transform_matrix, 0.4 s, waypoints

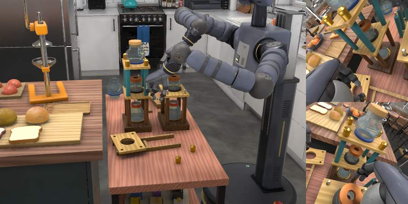R 502 140 256, 6 20 -98, 96 -30 0, 67, tips 15 5 124, 24 88 126, 6 88 125, -10 41 61, -21 40 57. L 610 320 202, 0 0 -100, -76 65 0, 7, tips 15 -31 124, 16 -62 125, 7 -43 74, -10 -40 66, -22 -39 60. Base. Camera 865 1621 699, -17 -92 -36, -98 18 0
right matrix: 0.289 0.955 0.063 0.502 0.933 -0.296 0.203 0.140 0.212 0.001 -0.977 0.256; gripper: 0.067; thumb: 0.015 0.005 0.124; index: 0.024 0.088 0.126; middle: 0.006 0.088 0.125; ring: -0.010 0.041 0.061; little: -0.021 0.040 0.057
left matrix: -0.646 -0.764 0.002 0.610 -0.764 0.646 0.000 0.320 -0.001 -0.002 -1.000 0.202; gripper: 0.007; thumb: 0.015 -0.031 0.124; index: 0.016 -0.062 0.125; middle: 0.007 -0.043 0.074; ring: -0.010 -0.040 0.066; little: -0.022 -0.039 0.060
base: 0.000 0.000 0.000

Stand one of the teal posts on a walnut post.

right matrix: 0.262 0.963 0.066 0.506 0.943 -0.270 0.194 0.127 0.205 0.011 -0.979 0.257; gripper: 0.044; thumb: 0.015 0.018 0.124; index: 0.024 0.076 0.126; middle: 0.006 0.076 0.125; ring: -0.010 0.040 0.066; little: -0.021 0.039 0.059
left thumb: 0.016 -0.031 0.124; index: 0.016 -0.061 0.125; middle: 0.006 -0.043 0.074; little: -0.021 -0.039 0.060
